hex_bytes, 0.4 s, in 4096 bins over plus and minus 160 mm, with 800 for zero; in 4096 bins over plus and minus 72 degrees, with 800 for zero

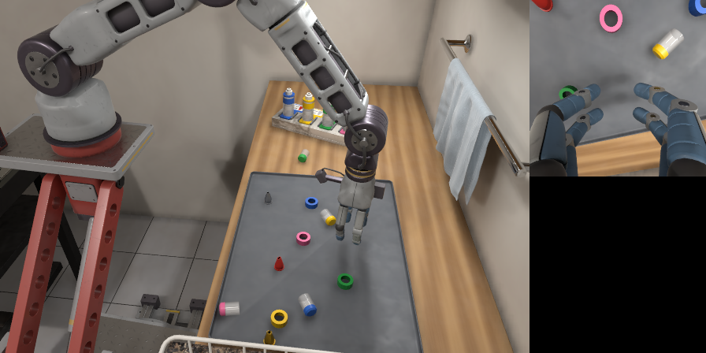R 185 661 682, 0 100 0, 37 0 93, 42, tips 18 -29 147, 18 29 147, -18 29 147, -18 -29 147. Base. Camera 739, -1 60 80, 100 1 0

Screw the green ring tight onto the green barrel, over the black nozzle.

6C041F9767FA80681BA9E800800800800800800800800800800800800800800800
